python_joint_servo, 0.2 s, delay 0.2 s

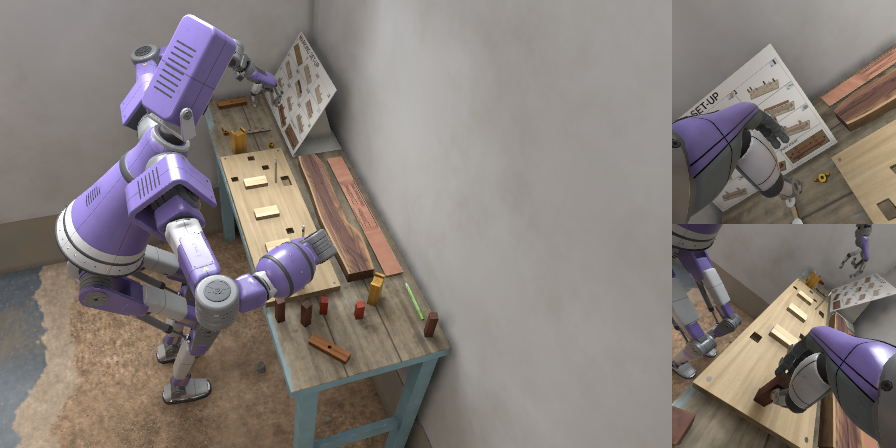R joints 67 86 -39 115 119 -73 -70, 373 -295 875, 0 -2 -100, -3 100 -2, 17, tips 16 30 124, 23 62 125, 6 62 125, -10 43 56. L joints -8 85 54 123 76 -72 31, 453 374 971, 0 0 -100, -100 0 0, 54, tips 15 -12 124, 24 -81 125, 6 -81 125, -10 -40 66. Torso joints 344. Base. Camera 56 -1259 2107, 28 64 -72, 94 -33 7
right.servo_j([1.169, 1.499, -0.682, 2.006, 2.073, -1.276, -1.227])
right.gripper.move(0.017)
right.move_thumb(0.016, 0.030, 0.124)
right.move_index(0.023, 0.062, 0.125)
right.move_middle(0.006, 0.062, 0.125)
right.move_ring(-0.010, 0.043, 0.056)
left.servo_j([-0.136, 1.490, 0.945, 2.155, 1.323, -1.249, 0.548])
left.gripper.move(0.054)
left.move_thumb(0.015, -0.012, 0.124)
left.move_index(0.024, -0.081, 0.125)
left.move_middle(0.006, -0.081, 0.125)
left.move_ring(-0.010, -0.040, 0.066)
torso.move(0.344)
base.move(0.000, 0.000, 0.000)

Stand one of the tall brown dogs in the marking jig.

right.servo_j([1.159, 1.497, -0.686, 2.001, 2.072, -1.278, -1.252])
right.gripper.move(0.002)
right.move_thumb(0.016, 0.050, 0.117)
right.move_index(0.022, 0.053, 0.122)
right.move_middle(0.006, 0.052, 0.121)
left.move_ring(-0.010, -0.040, 0.065)
